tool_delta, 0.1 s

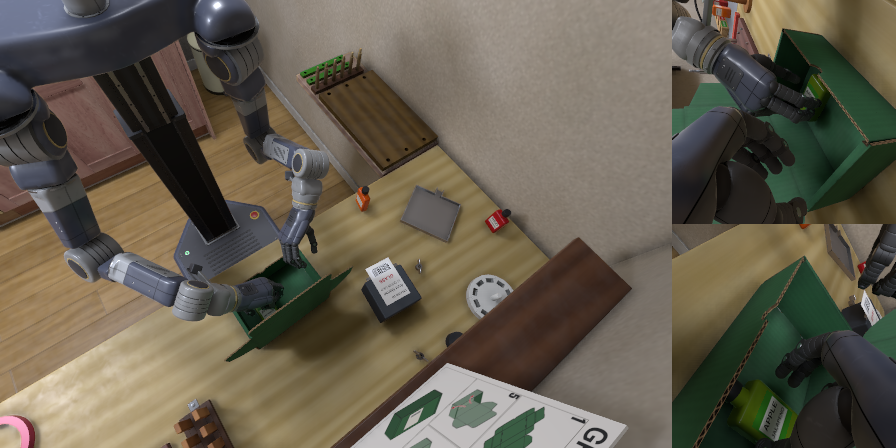R -125 904 183, 17 96 -21, 79 0 62, 57, tips 14 10 124, 23 82 125, 6 81 125, -10 42 58, -22 40 53. L -17 811 290, 43 79 -44, 76 -5 64, 30, tips 15 -24 124, 21 -69 125, 4 -70 126, -12 -70 122, -27 -72 109. Base. Camera 953, 7 90 42, 100 -7 0

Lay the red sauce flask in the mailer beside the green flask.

R491500466500500500499t501501500i500500500m500501500r500499505l500498504 L500500500500500500499t500500500i500500500m500500500r500500500l500500500 B500500500
